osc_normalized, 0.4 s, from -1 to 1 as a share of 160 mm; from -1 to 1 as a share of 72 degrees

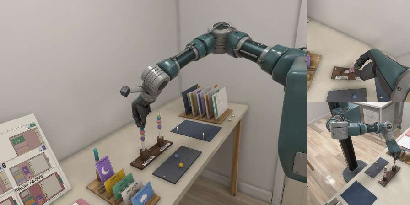R 571 -15 162, 1 0 -100, 94 -35 1, 5, tips 14 36 123, 23 53 125, 6 59 125, -10 40 61, -21 39 55. Base. Camera 91 488 480, 60 -74 -32, -79 -61 -8

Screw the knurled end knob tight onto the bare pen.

[0.007, 0.000, -0.001, 0.008, -0.004, -0.556, 1.00, -0.003, 0.009, -0.006, 0.000, 0.000, 0.000, 0.000, -0.016, -0.006, 0.001, 0.005, -0.016, -0.004, 0.007, -0.015, 0.000, 0.000, 0.000]
